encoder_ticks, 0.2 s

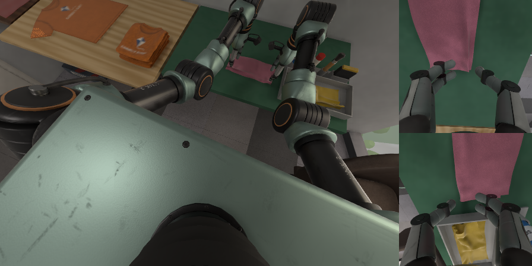R joints 57 -15 49 -9 -104 10, 663 -92 59, 4 0 -100, 100 1 4, 36, tips 0 -27 145, 12 26 146, -12 26 146. L joints 55 -14 52 -9 -105 10, 661 105 59, 4 0 -100, -100 -1 -4, 35, tips 0 27 145, 12 -26 146, -12 -25 146. Torso joints 631. Base. Camera 102 22 563, 28 14 -95, 43 -90 0
2693,1874,2605,1944,864,2159,36,0,-27,145,12,26,146,-12,26,146,2678,1887,2635,1949,852,2159,35,0,27,145,12,-26,146,-12,-25,146,631,0,0,2048

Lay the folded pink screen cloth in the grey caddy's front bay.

2657,1870,2616,1934,905,2152,36,0,-26,145,12,26,146,-12,26,146,2632,1888,2664,1937,886,2152,36,0,27,145,12,-26,146,-12,-25,146,631,0,0,2048
